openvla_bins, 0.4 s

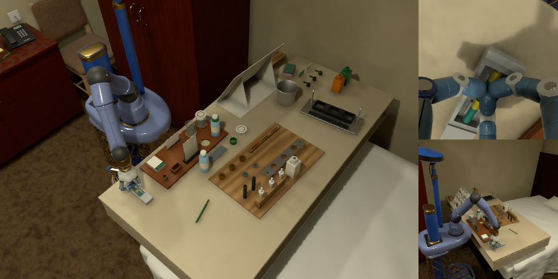R -368 225 1765, 5 67 74, 69 -56 45, 1, tips 0 -11 133, 9 4 133, -5 2 132. Base. Camera 2332, -5 -67 -74

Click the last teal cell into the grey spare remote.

128 135 136 128 128 128 0 128 132 126 124 126 125 131 127 125 128 128 128
